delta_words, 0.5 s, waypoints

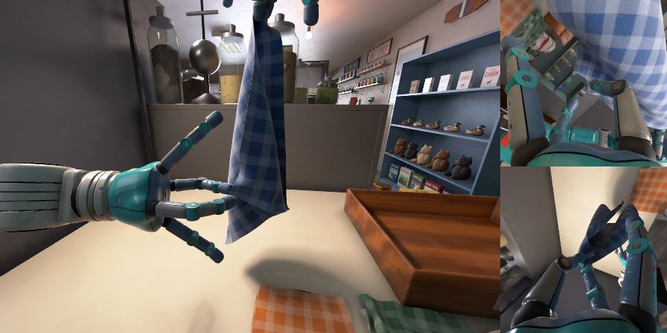R 16 -120 300, -6 89 45, -76 25 -60, 0, tips 0 -5 124, 76 0 122, 0 3 127, -76 0 122. L -32 111 234, 99 5 13, -13 6 99, 28, tips 0 20 123, 93 0 112, 0 -20 123, -96 0 108. Base. Head 9 17. Camera 317, 0 30 96, 100 0 0

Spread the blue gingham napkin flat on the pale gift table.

R right 0t500517490m500472483r500500500 L right 15 away 7 open 1t500500500i503500496m500500500r500500500 B500500500
